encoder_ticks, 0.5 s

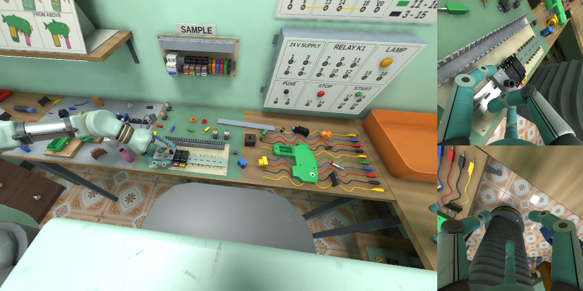R joints 100 112 -85 132 -130 129 -26, 199 -501 159, 0 0 -100, -100 0 0, 73, tips 0 -45 147, 38 22 147, -38 22 147. L joints 85 74 -111 117 -67 43 -91, 389 227 50, 9 -73 -68, -10 -68 72, 51, tips 0 -28 106, 33 -15 149, -34 -15 149. Torso joints 322. Base. Head 7 55. Camera 95 8 546, 57 7 -82, 12 -99 0
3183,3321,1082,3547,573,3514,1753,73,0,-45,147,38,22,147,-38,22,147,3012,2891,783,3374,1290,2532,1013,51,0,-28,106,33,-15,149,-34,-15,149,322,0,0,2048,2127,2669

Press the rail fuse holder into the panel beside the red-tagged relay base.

3183,3320,1082,3546,573,3514,1754,73,0,-45,147,39,22,147,-39,22,147,3000,2886,783,3367,1294,2524,1006,36,0,-27,106,17,-13,146,-18,-13,145,322,0,0,2048,2127,2669
